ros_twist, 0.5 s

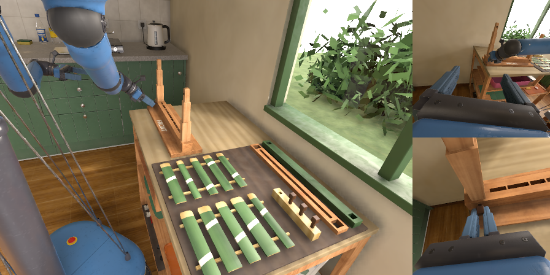R 659 60 47, 57 -48 -67, -64 -77 0, 15. L 527 418 168, 54 -83 -14, -84 -55 0, 94. Base. Camera -319 -737 589, 78 35 -52, 45 -89 7

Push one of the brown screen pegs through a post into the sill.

right_twist: {linear: {x: 0.007, y: -0.007, z: 0.000}, angular: {x: 0.00, y: 0.00, z: 0.00}}
right_gripper: {position: 0.028}
left_twist: {linear: {x: 0.000, y: 0.000, z: 0.000}, angular: {x: 0.00, y: 0.00, z: 0.00}}
left_gripper: {position: 0.094}
cmd_vel: {linear: {x: 0.000, y: 0.000}, angular: {z: 0.000}}
